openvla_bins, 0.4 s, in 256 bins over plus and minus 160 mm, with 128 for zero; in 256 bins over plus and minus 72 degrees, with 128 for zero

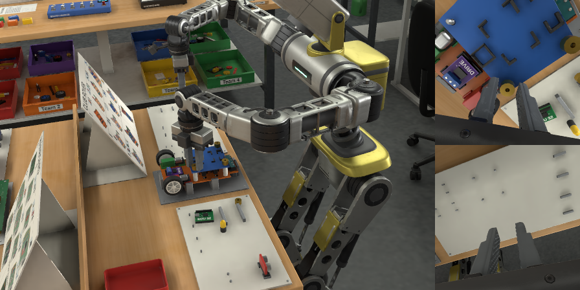R -118 -196 1846, 4 85 53, -14 -52 84, 23. L -64 54 1556, 5 85 52, 79 29 -54, 25. Base. Camera 948, -5 -85 -53

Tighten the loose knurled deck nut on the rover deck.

128 128 128 128 128 128 53 128 128 128 124 61 86 58 128 128 128
